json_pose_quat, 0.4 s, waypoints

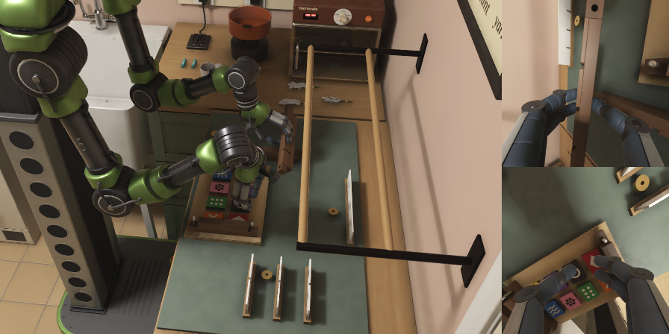R 480 -169 108, 0 -4 -100, -43 -90 4, 25, tips 0 -22 145, 12 21 146, -12 21 147. L 554 79 104, 76 -15 -63, -63 4 -77, 14, tips 0 14 144, 12 -16 146, -12 -17 146. Base. Camera 575 -1070 1091, -7 72 -69, 99 11 1
{"right": {"position": [0.480, -0.169, 0.108], "rotation": [0.019, 0.975, -0.221, 0.005], "gripper": 0.025, "thumb": [0.000, -0.022, 0.145], "index": [0.012, 0.021, 0.146], "middle": [-0.012, 0.021, 0.147]}, "left": {"position": [0.554, 0.079, 0.104], "rotation": [0.259, -0.602, 0.673, -0.343], "gripper": 0.014, "thumb": [0.000, 0.014, 0.144], "index": [0.012, -0.016, 0.146], "middle": [-0.012, -0.017, 0.146]}, "base": [0.000, 0.000, 0.000]}

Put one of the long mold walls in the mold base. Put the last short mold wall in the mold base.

{"right": {"position": [0.522, -0.275, 0.108], "rotation": [0.008, 0.941, -0.339, 0.005], "middle": [-0.012, 0.020, 0.147]}, "left": {"position": [0.559, 0.039, 0.124], "rotation": [0.346, -0.354, 0.826, -0.269], "gripper": 0.000, "thumb": [0.000, -0.008, 0.133], "index": [0.012, 0.005, 0.137], "middle": [-0.012, 0.005, 0.137]}, "base": [0.000, 0.000, -0.001]}
